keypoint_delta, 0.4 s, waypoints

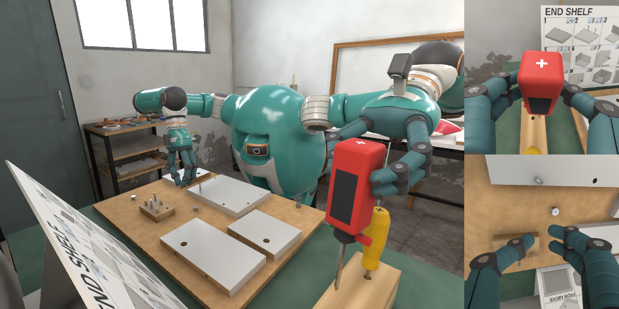R -152 291 642, 6 96 -28, 79 -22 -57, 17, tips 0 -18 145, 12 16 147, -12 16 146. L 144 119 269, -68 50 -54, -62 0 78, 35, tips 0 26 145, 12 -27 146, -12 -27 146. Base. Camera 391, -1 32 95, 100 3 0

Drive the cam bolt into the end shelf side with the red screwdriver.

R454497453518499494523503526t500500500i500500500m500500500 L468482553487499549448499560t500469486i500526491m500526491 B500500500
